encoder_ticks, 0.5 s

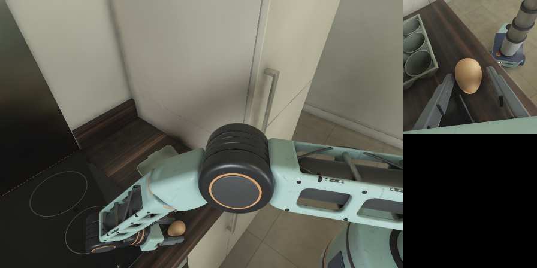R joints 16 80 7 58 -31 86 -19, 541 -214 15, -69 -28 -67, -37 93 0, 54. Torso joints 335. Camera 496 119 705, -7 -73 -68, -100 9 0
2231,2960,2128,2709,1690,3031,1832,54,335

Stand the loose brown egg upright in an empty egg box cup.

2234,2960,2127,2708,1690,3031,1830,54,335
